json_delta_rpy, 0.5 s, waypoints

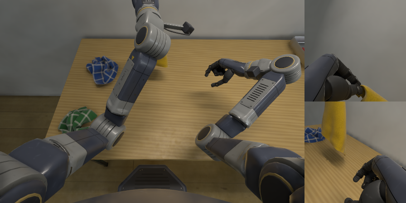R 491 -245 982, -3 45 -89, 90 39 17, 21, tips 15 21 124, 15 72 125, 6 43 75, -10 40 66, -21 39 60. L 636 17 1220, 83 16 -54, -55 0 -84, 0, tips 15 -43 125, 16 -55 126, 6 -45 63, -10 -43 56, -22 -42 51. Base. Head 0 60. Camera 100 -1 1479, 49 0 -87, 0 -100 0

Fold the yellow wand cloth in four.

{"right": {"position": {"x": 0.1, "y": -0.1, "z": -0.1}, "thumb": {"thumb_x": -0.1, "thumb_y": -0.1, "thumb_z": 0.0}, "index": {"index_x": -0.3, "index_y": 0.0, "index_z": 0.0}, "middle": {"middle_x": -0.2, "middle_y": 0.1, "middle_z": 0.2}, "ring": {"ring_x": 0.0, "ring_y": 0.0, "ring_z": -0.2}, "little": {"little_x": 0.2, "little_y": 0.0, "little_z": 0.1}}, "left": {"position": {"x": -3.2, "y": 14.8, "z": -0.3}, "rotation": {"roll": -18.0, "pitch": -2.6, "yaw": 10.1}, "thumb": {"thumb_x": 6.0, "thumb_y": -42.6, "thumb_z": -23.3}, "index": {"index_x": 9.0, "index_y": 42.2, "index_z": -25.9}, "middle": {"middle_x": 0.0, "middle_y": 0.0, "middle_z": -0.1}, "ring": {"ring_x": -0.5, "ring_y": 0.1, "ring_z": -0.1}, "little": {"little_x": 0.5, "little_y": 0.4, "little_z": 0.0}}, "base": {"forward": 0.0, "left": -0.1, "turn_left": 0.0}, "head": {"pan": -0.1, "tilt": 0.0}}
